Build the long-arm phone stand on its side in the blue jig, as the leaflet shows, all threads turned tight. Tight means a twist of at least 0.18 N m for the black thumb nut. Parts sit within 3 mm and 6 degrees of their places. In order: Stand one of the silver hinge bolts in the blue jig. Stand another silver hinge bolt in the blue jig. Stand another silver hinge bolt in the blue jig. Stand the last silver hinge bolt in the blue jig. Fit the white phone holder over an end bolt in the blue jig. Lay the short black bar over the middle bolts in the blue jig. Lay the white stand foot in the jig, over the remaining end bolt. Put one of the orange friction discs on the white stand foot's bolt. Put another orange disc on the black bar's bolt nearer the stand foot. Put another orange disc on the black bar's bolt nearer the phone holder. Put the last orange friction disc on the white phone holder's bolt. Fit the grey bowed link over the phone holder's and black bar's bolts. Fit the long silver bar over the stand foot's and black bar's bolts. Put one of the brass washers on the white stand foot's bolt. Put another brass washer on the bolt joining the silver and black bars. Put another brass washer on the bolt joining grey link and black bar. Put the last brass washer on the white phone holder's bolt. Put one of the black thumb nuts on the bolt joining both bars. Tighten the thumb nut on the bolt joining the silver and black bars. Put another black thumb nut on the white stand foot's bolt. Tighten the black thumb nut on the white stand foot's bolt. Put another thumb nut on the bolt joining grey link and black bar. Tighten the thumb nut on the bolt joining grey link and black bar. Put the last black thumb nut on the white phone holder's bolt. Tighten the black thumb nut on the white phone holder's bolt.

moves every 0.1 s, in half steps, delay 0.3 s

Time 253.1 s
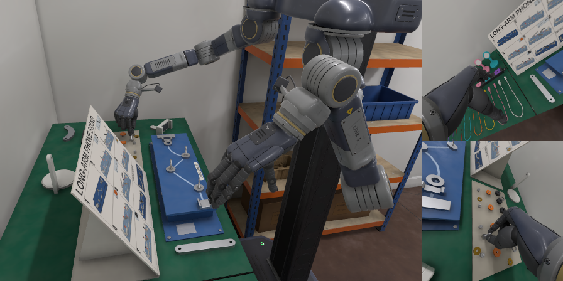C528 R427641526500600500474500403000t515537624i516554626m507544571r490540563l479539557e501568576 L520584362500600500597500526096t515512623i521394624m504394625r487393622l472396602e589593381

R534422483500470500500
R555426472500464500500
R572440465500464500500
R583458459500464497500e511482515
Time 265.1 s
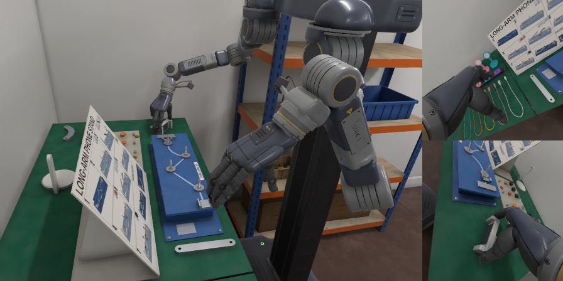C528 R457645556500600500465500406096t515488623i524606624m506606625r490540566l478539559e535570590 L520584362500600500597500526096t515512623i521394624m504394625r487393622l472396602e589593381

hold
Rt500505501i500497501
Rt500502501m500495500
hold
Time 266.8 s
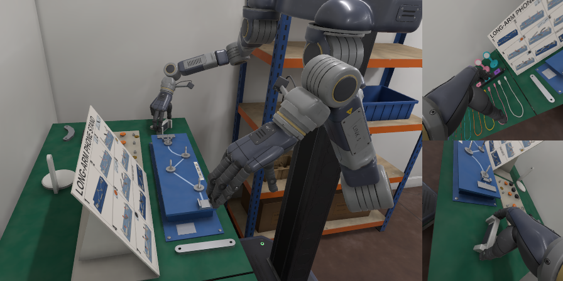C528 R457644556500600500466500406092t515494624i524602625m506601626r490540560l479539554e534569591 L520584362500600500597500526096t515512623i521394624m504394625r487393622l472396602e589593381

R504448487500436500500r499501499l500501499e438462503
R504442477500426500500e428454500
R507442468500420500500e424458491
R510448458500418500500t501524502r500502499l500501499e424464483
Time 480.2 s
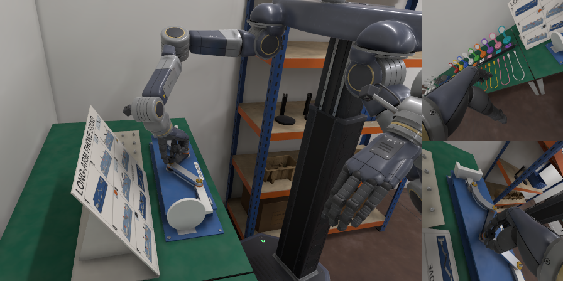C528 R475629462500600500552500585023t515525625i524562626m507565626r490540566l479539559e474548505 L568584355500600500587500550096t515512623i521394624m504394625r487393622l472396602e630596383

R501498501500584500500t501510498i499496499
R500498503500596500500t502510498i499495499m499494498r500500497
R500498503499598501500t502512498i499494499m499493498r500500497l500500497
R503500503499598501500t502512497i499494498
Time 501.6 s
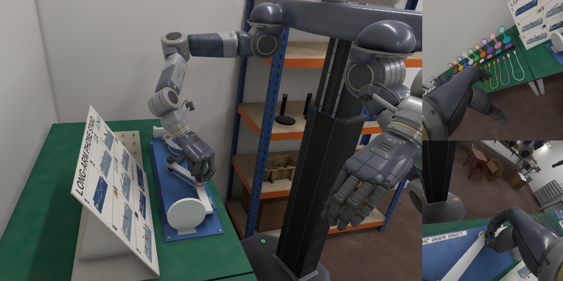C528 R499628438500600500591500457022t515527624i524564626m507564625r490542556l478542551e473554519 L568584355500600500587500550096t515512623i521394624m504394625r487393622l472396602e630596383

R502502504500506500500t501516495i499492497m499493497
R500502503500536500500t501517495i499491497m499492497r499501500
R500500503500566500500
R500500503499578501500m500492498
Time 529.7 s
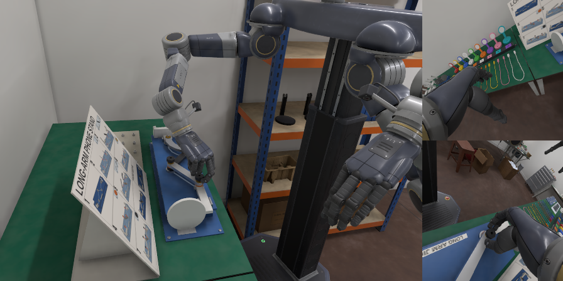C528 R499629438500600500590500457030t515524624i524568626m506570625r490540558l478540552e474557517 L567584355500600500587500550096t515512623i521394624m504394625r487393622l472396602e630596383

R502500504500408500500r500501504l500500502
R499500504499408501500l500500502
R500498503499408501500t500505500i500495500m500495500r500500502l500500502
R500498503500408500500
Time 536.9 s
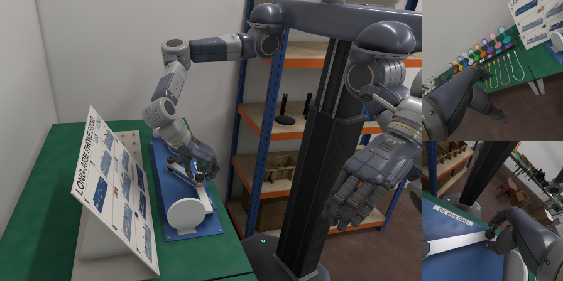C528 R499629438500600499598500522034t515522624i524571625m506571626r490540562l479539558e476556501 L568584355500600500587500550096t515512623i521394624m504394625r487393622l472396602e630596383

R502500504500428500500t500505500i500495500m500494500
R500500503500464500500t500504500i500495500m500495500r500500501
Rt500499500i500495500m500495500
Ri500495500m500501500
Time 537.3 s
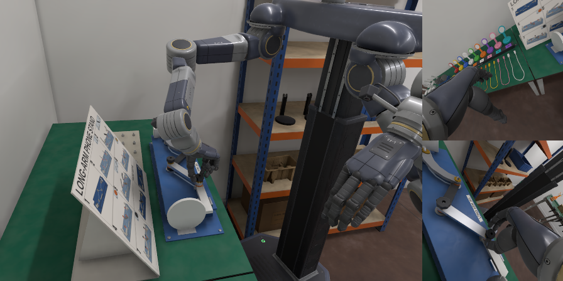C528 R499629438500600500555500584026t515526624i524567625m506566625r490540565l479539560e482553483 L568584355500600500587500550096t515512623i521394624m504394625r487393622l472396602e630596383

R500500503499500501500i499494500
Rt500504499i499499499m500498499
Rt500510498i499497498m500494498r500500499l500500499
Rr500500497l501500497
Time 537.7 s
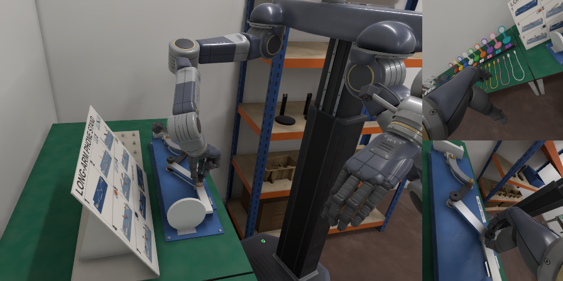C528 R499629438500600500547500589024t515525625i524562626m506564626r490540566l479539560e483552482 L568584355500600500587500550096t515512623i521394624m504394625r487393622l472396602e630596383

R501500501500518500500t501510498i499496499
R503498503500556500500t501511498i499495499m500495499r500500497
R502498504499584499500t501512497i499494499m500494498r500500497l501500498
R500500503499592499500l500500498
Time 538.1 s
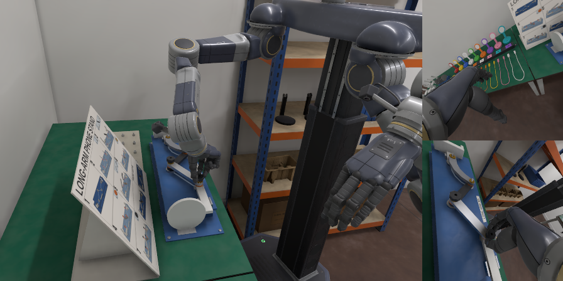C528 R499629438500600500548500588021t515527624i524562625m506564625r490540564l479539558e483552482 L568584355500600500587500550096t515512623i521394624m504394625r487393622l472396602e630596383

R500500503500594500500m500493497r500500497l500500498
R500500503500594500500r500500497l500500498
R501500501500592500500t502513497i499493498m500492497l500501498
R501500501499592501500t502515496r500501497l500501498
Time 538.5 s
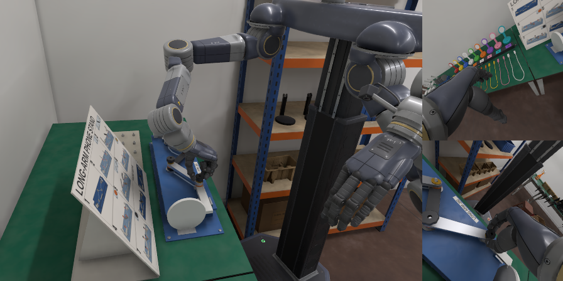C528 R499629438500600500590500543020t515527624i524562626m506564626r490540561l479539555e478555493 L568584355500600500587500550096t515512623i521394624m504394625r487393622l472396602e630596383

R500500503499594501500t502513497l500501498
R500500503500594500500t502515496
R499500501500592500500t503516495i498492497m499491496r500501499l500501499
R499500501500590500500
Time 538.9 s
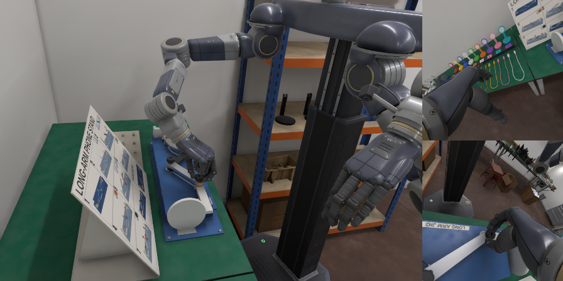C528 R500629438499600500593501464020t515527624i524561626m507564625r490541557l479540552e474557517 L568584355500600500587500550096t515512623i521394624m504394625r487393622l472396602e630596383

R500498503499574501500t501510498i499495499m500494498e500460533
R500498503499532501500t500501500i500499500m500499500r500499500l500499500
R500500503500488500500t499498500i500501500m501501500
R499500501500446500500t500498500i500502500m500503500
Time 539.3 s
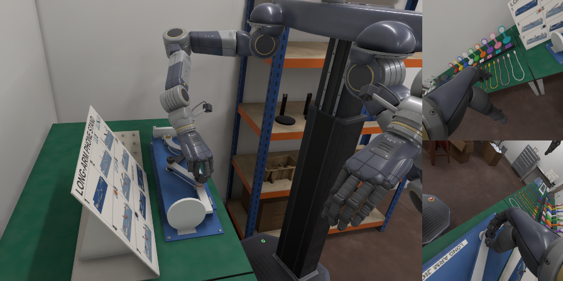C528 R500629438500600500553501415020t515528624i524562625m506563625r490542557l478541551e474550530 L568584355500600500587500550096t515512623i521394624m504394625r487393622l472396602e630596383

R500500503500418500500t499497500i500503500m500504500
R502500504500410500500t500494500i500508500m500507500r500500502l501500501
R501500501500408500500t500496500i500508499m500505500r500500504l500500503
R501498501500408500500t500499500i500506500r500500507l500499503
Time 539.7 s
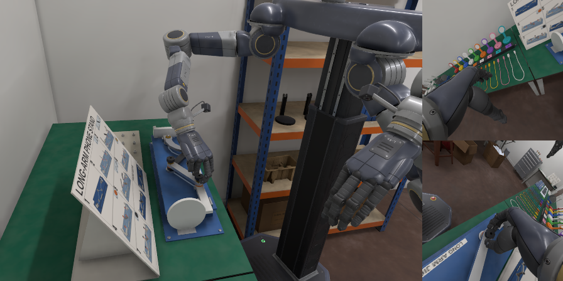C528 R499629438500600500578500437026t515525624i524565626m507567625r491540557l478540551e474556525 L568584355500600500587500550096t515512623i521394624m504394625r487393622l472396602e630596383

R503498503500408500500i500501500l500499506
R502498504500410500500l501499504
R500500503500410500500r499500502l501500504
R500500503500410500500r499500502
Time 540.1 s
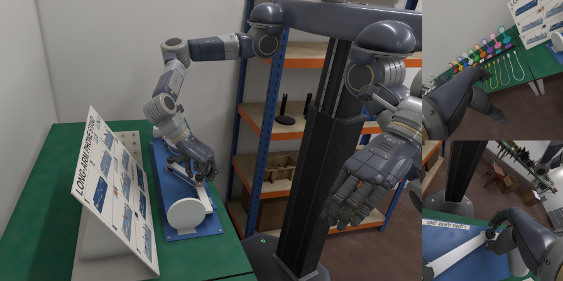C528 R499629438500600500600500502035t515522624i524572626m507571626r491540563l478539555e475557507 L568584355500600500587500550096t515512623i521394624m504394625r487393622l472396602e630596383

R500498503499410501500t500505500i500494500m500494500
R500498503499410501500r500500501
R500500503500424500500t500505500i500494500m500494500
R500500503501460501500t500504500i500494500m500494500
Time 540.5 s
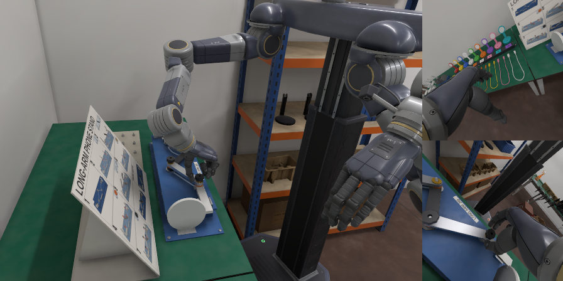C528 R499629438500600499575500566032t515523624i524570626m507570626r490540565l479539559e480555489 L568584355500600500587500550096t515512623i521394624m504394625r487393622l472396602e630596383

Rt500499500i500494500m500497500
R500500503500498500500i500493500m500500499
Rt500507499i499497499m500497499
Rt501515497i499496498m499495498r500500497l500500498
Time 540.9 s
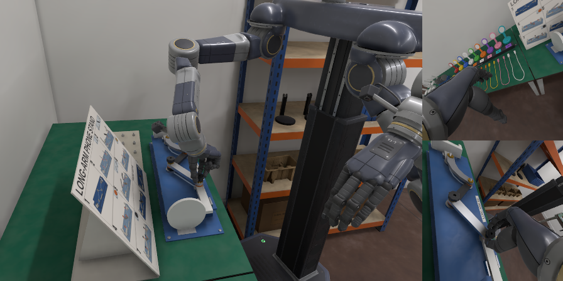C528 R499629438500600500548500588023t515526625i524563626m507564626r490540566l479539559e483553483 L568584355500600500587500550096t515512623i521394624m504394625r487393622l472396602e630596383

Rt501515496m499494498
Rt501514497i499494498m499493498r500500497l501500497
Rt501513497r500500497
R502498504500506500500i498493498m500492497l501501498
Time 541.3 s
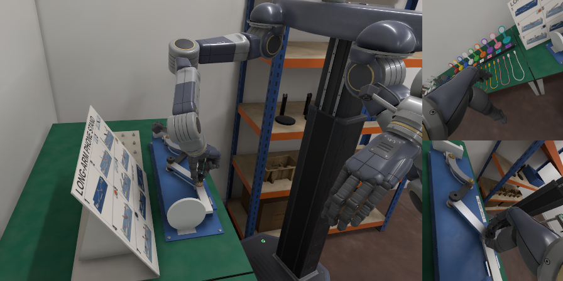C528 R499629438500600500547500588021t515528624i524563626m506564626r490540564l479539558e483553482 L568584355500600500587500550096t515512623i521394624m504394625r487393622l472396602e630596383

R502498504500536500500r500500497l500500498
R500500503499572501500
R500500503497590500500i499493498r500501497l500500498
R502500504499592499500t501514496l500501498
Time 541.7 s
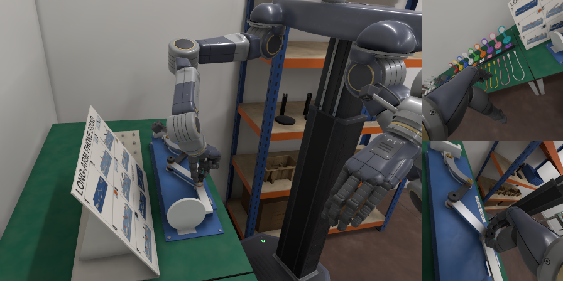C528 R499629438500600500557500582020t515528625i524562626m506563626r490540561l479540555e482553484 L568584355500600500587500550096t515512623i521394624m504394625r487393622l472396602e630596383

R500500503500592500500t501516496i499492498m500492497r500501498l500501498
R501498501500594500500t502517495m500491497r500501498l500501498
R501498501500594500500t502518495i499491497m500490496
R500500503500592500500r500501499l500501499
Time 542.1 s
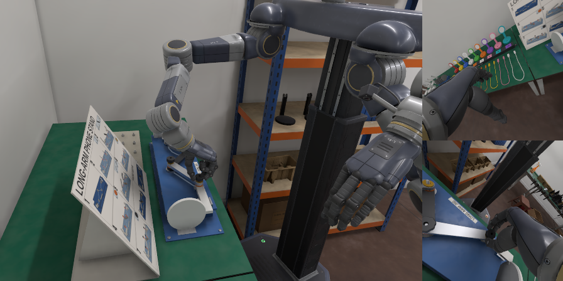C528 R499629438499600500597501526020t515528625i524562626m506564625r490541558l478540553e476557500 L568584355500600500587500550096t515512623i521394624m504394625r487393622l472396602e630596383

R500500503500592500500i498491497r499501499
R500500503499592501500
R500500503499592501500
R499500501499586501500t502515496i498493498m499492497
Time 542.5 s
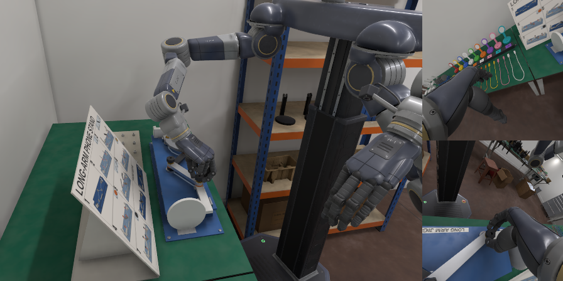C528 R500629438500600501593501464020t514528625i525562626m506564625r490542557l478541551e474557515 L568584355500600500587500550096t515512623i521394624m504394625r487393622l472396602e630596383

R499498501499552499500t501506499i499497499m500496499
R500498503499510499500t500499500i500501500m500501500
R499500501501464501500t500498500i500501500m500502500
R499500501500424503500t500497500i500503500m500503500
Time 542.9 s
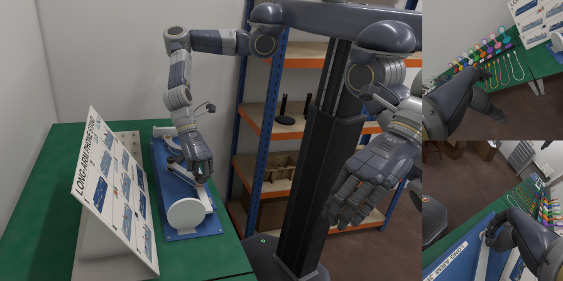C528 R500629438500600500553500415020t514528625i524562626m506564626r489542556l478542551e474551529 L568584355500600500587500550096t515512623i521394624m504394625r487393622l472396602e630596383

R502500504500402500500t500496500i500503500m500504500
R502500504500396500500t500495500i500507499m500506500r500500503l501498502
R501500501500394500500t500497499i500507499r500499504l501497503
R503498503500392500500t500499500i500504500r501497504l501498505
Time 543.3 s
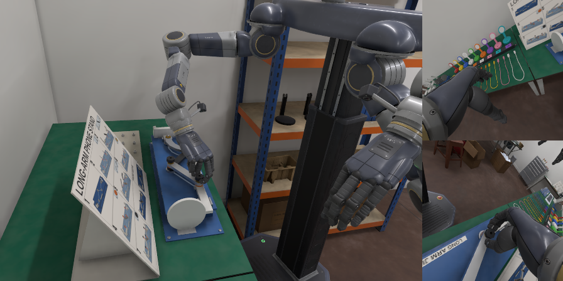C528 R499629438499600500579501439026t515525625i524566626m506567626r489542556l478542551e474554526 L568584355500600500587500550096t515512623i521394624m504394625r487393622l472396602e630596383

R503498503500392500500r500499505
R500500503500392500500t501502500m500498499r500499505l500500505
R500500503501392501500t501506500i500494500m500494500r500500505
R500498503500394503500i500493500m500494500
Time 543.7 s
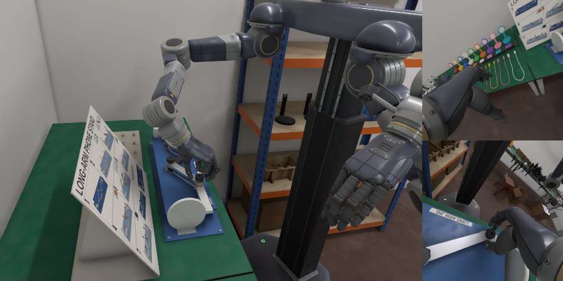C528 R499629438500600499596500526035t514522624i524572626m506572626r490540561l479539556e476556500 L568584355500600500587500550096t515512623i521394624m504394625r487393622l472396602e630596383

R500498503500422500500t500505500i500493500m500495500
R500498503500464500500t500499500i500493500m500494500
Rt499499500i500493500m500494500
Rt499502499i499498499m500499499
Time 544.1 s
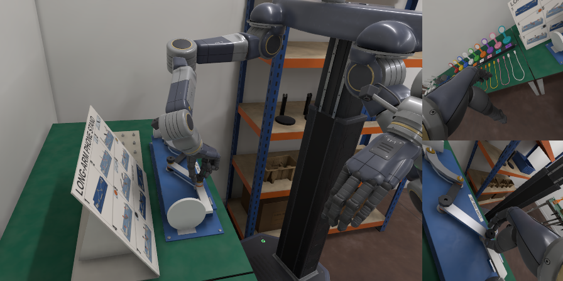C528 R499629438500600500558500582025t516526625i524566626m506566626r490540566l478539559e481553486 L568584355500600500587500550096t515512623i521394624m504394625r487393622l472396602e630596383

R500500503t500510498i499497498m500498498r500500499
R499500501500518500500t501517496i499495498m500496497r500500497l501501498
R500500503500542500500t502518495i499492497m500493497r500500498
R502500504500538500500t501507498i499496499m500496499l500500499
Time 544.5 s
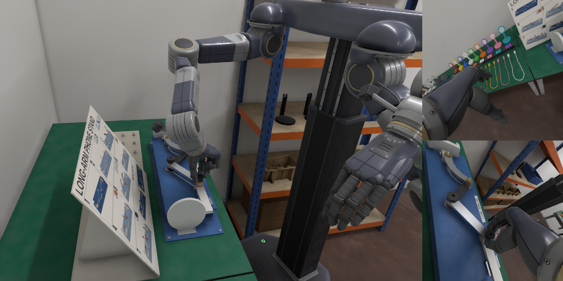C528 R499629438500600500550500586023t515526624i524563626m506564625r490540566l478539559e482553483 L568584355500600500587500550096t515512623i521394624m504394625r487393622l472396602e630596383

R502498504500510500500t501498500i499500500m500499500r500500502l500499501
R502498504500470500500t501496500i500502500m500501500
R501500501500430500500t501496500i500504500m500503500l500500501
R500500500499408501500t500496500i500505500m500504500
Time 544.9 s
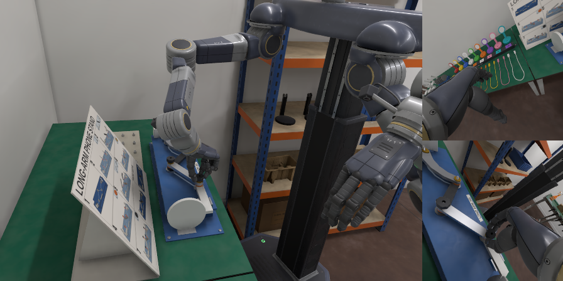C528 R499629438500600500568500574021t514527624i524562625m506564625r490540564l479539558e481554487 L568584355500600500587500550096t515512623i521394624m504394625r487393622l472396602e630596383

R500498503499402501500i500508500m500506500
R500498503500402500500t500499500i500505500l500500501
R500498503500404500500
R500500503500404500500
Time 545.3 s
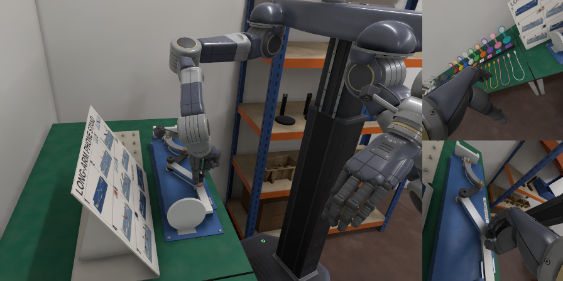C528 R499630438500600499519501598030t515522624i524567625m506568625r490540566l478539559e484551480 L568584355500600500587500550096t515512623i521394624m504394625r487393622l472396602e630596383

R500500503500404500500t500501500i500499500m500499500l501500500
R501498501500404500500t500505500i500495500m500495500
R501498501500404500500
R502500504500430500500t500504500i500495500m500495500
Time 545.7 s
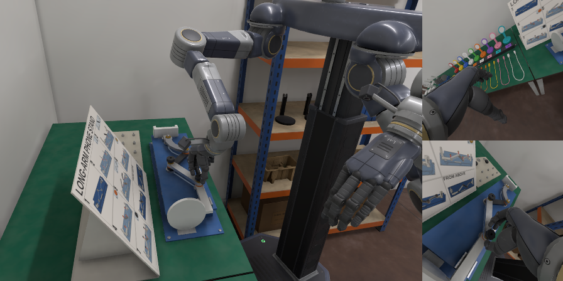C528 R499630438500600500439500579034t515522624i524571625m506571625r490540566l478539560e486543476 L568584355500600500587500550096t515512623i521394624m504394625r487393622l472396602e630596383

R502500504500470500500t500504500i500495500m500495500
Rt500499500i500495500m500495500
R500498503500500500500i500495500m500495500
Rt500504499i499498499m500499499
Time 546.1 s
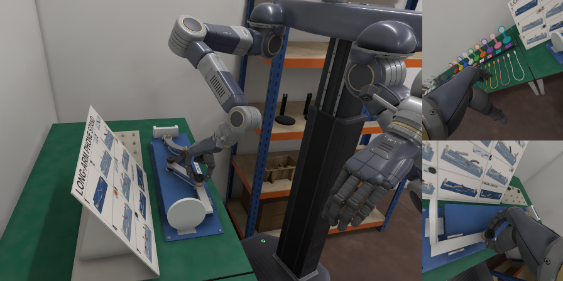C528 R499629438500600500408500540025t515526624i524566625m506566625r490540566l479539560e485537478 L568584355500600500587500550096t515512623i521394624m504394625r487393622l472396602e630596383

Rt501512498i499497499m500497498r500500498l500500498
R501500501500524500500t501518496i499495498m500495497r500500497
R500500503500558500500t501518495i499493498m499493497l501500497
R500498503500578500500t502517495i499491497m499492497r500500497
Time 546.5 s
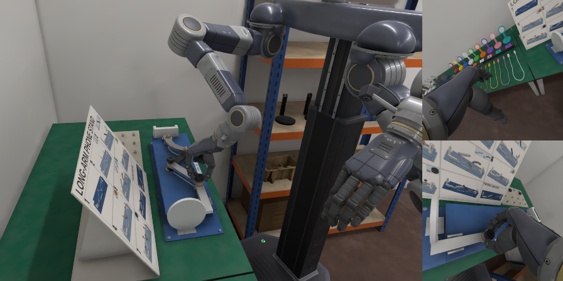C528 R499629438500600500408500539022t515526624i524563625m506563625r490540565l479539559e485537478 L568584355500600500587500550096t515512623i521394624m504394625r487393622l472396602e630596383

R499498504500584500500r500500497l501501497
R499500504500584500500m500491497
R502498504500582500500r500500497l500500498
R502498504500560500500t505517496i498493498l500500498
